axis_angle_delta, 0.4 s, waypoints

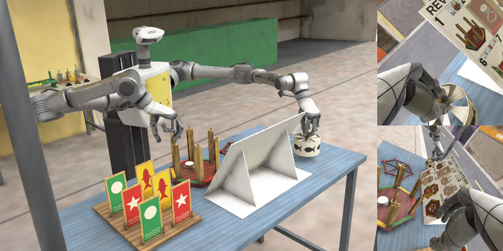R 452 -478 252, 0 0 -100, 83 56 0, 40, tips 14 23 135, 26 79 136, 7 79 135, -11 43 71. L 847 24 121, 0 1 -100, -69 72 0, 4, tips 17 -38 134, 26 -55 136, 7 -62 136, -12 -44 64. Base. Camera 1072 -1432 728, -45 82 -36, 89 46 -7

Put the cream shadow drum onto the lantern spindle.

right position: -0.1 0.0 0.0; gripper: 4.0; thumb: 0.0 0.0 0.0; index: 0.0 0.0 0.0; middle: 0.0 -0.1 0.0; ring: 0.0 0.0 -0.1
left position: -8.8 -0.7 12.0; rotation: 0.27 -0.47 -0.84 0.1; gripper: 0.0; thumb: 0.0 -0.7 -0.2; index: -0.1 0.2 -0.1; middle: 0.0 0.5 -0.2; ring: 0.0 -0.1 0.0
base: 0.0 0.0 0.0
